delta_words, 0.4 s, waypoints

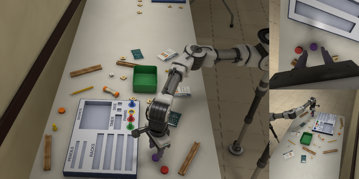R 89 1002 712, 0 100 0, -47 0 88, 46. Base. Camera 1056, 0 69 73, 100 -1 0

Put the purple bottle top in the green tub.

R right 2 down 9 near 1 ccw 1 B500500500
